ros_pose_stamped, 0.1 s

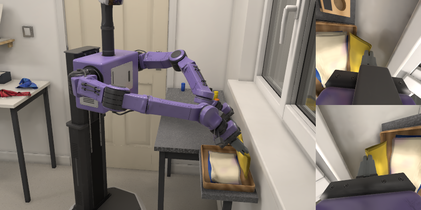R 779 -174 949, 70 25 -67, -63 -22 -74, 2. L 714 6 950, 70 25 -67, 63 23 74, 2. Base. Camera 909 -1235 1515, -40 85 -36, 90 43 2
right_pose: {position: {x: 0.7792, y: -0.1739, z: 0.9492}, orientation: {x: -0.745, y: 0.527, z: -0.234, w: 0.334}}
right_gripper: {position: 0.0022}
left_pose: {position: {x: 0.7136, y: 0.0064, z: 0.9495}, orientation: {x: 0.526, y: 0.747, z: 0.332, w: 0.233}}
left_gripper: {position: 0.0022}
base: {forward: 0.0000, left: 0.0000, turn_left: 0.000}

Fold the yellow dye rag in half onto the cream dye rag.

right_pose: {position: {x: 0.7804, y: -0.1731, z: 0.9479}, orientation: {x: -0.745, y: 0.527, z: -0.234, w: 0.335}}
right_gripper: {position: 0.0005}
left_pose: {position: {x: 0.7148, y: 0.0073, z: 0.9483}, orientation: {x: 0.526, y: 0.747, z: 0.332, w: 0.234}}
left_gripper: {position: 0.0013}
base: {forward: 0.0002, left: 0.0000, turn_left: 0.000}
